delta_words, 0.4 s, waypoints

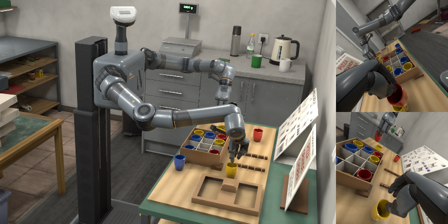R 318 777 1452, -3 100 6, 55 -3 83, 24, tips 16 26 123, 25 67 124, 6 67 124, -13 40 67. L 283 722 1827, -7 100 -2, 18 4 98, 0, tips 17 -42 123, 24 -54 124, 6 -54 124, -13 -42 57. Base. Camera 878, 2 37 93, 100 -5 0

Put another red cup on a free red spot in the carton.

R right 0 open 1t500500500i500500500m500500500r500500499 L left 51 down 6 near 156 ccw 6 open 1t504475488i499515493m500511494r500500500 B500500500
